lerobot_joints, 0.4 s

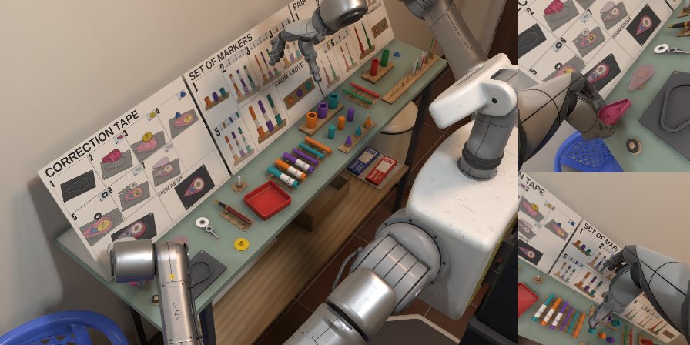R joints 90 59 -48 111 -104 100 -113, 548 -123 303, 0 0 -100, 100 0 0, 104, tips 9 -10 133, 25 112 135, 7 113 135, -11 113 131. L joints 13 71 -14 121 63 -62 17, 573 411 32, 2 -1 -100, -92 39 -2, 26, tips 14 -20 134, 16 -76 136, 7 -48 71, -11 -45 64. Torso joints 592. Base. Camera -103 799 1123, 44 -53 -72, -77 -64 0
{"right_j1.pos": 90.1, "right_j2.pos": 59.2, "right_j3.pos": -48.3, "right_j4.pos": 111.3, "right_j5.pos": -104.2, "right_j6.pos": 100.2, "right_j7.pos": -112.6, "right_grip.pos": 100, "right_thumb_x.pos": 8.8, "right_thumb_y.pos": -10.0, "right_thumb_z.pos": 133.1, "right_index_x.pos": 24.9, "right_index_y.pos": 112.2, "right_index_z.pos": 134.9, "right_middle_x.pos": 6.5, "right_middle_y.pos": 112.7, "right_middle_z.pos": 135.4, "right_ring_x.pos": -11.4, "right_ring_y.pos": 113.1, "right_ring_z.pos": 131.4, "left_j1.pos": 13.2, "left_j2.pos": 70.9, "left_j3.pos": -13.6, "left_j4.pos": 121.1, "left_j5.pos": 63.5, "left_j6.pos": -62.1, "left_j7.pos": 16.7, "left_grip.pos": 25, "left_thumb_x.pos": 13.5, "left_thumb_y.pos": -19.9, "left_thumb_z.pos": 134.2, "left_index_x.pos": 16.3, "left_index_y.pos": -75.7, "left_index_z.pos": 135.5, "left_middle_x.pos": 6.8, "left_middle_y.pos": -48.0, "left_middle_z.pos": 71.2, "left_ring_x.pos": -10.6, "left_ring_y.pos": -45.2, "left_ring_z.pos": 63.7, "t1.pos": 592.3, "forward.pos": 0.0, "left.pos": 0.0, "turn_left.pos": 0.0}

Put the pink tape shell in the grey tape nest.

{"right_j1.pos": 90.0, "right_j2.pos": 59.2, "right_j3.pos": -48.4, "right_j4.pos": 111.3, "right_j5.pos": -104.3, "right_j6.pos": 100.1, "right_j7.pos": -112.5, "right_grip.pos": 100, "right_thumb_x.pos": 8.8, "right_thumb_y.pos": -9.9, "right_thumb_z.pos": 133.1, "right_index_x.pos": 24.9, "right_index_y.pos": 112.2, "right_index_z.pos": 134.9, "right_middle_x.pos": 6.5, "right_middle_y.pos": 112.7, "right_middle_z.pos": 135.4, "right_ring_x.pos": -11.4, "right_ring_y.pos": 113.0, "right_ring_z.pos": 131.4, "left_j1.pos": 17.0, "left_j2.pos": 73.0, "left_j3.pos": -12.4, "left_j4.pos": 116.8, "left_j5.pos": 88.4, "left_j6.pos": -63.9, "left_j7.pos": -18.2, "left_grip.pos": 10, "left_thumb_x.pos": 13.6, "left_thumb_y.pos": -26.2, "left_thumb_z.pos": 133.8, "left_index_x.pos": 16.5, "left_index_y.pos": -69.8, "left_index_z.pos": 134.4, "left_middle_x.pos": 6.8, "left_middle_y.pos": -48.0, "left_middle_z.pos": 71.1, "left_ring_x.pos": -10.6, "left_ring_y.pos": -44.4, "left_ring_z.pos": 64.3, "t1.pos": 593.5, "forward.pos": 0.0, "left.pos": 0.1, "turn_left.pos": 0.0}
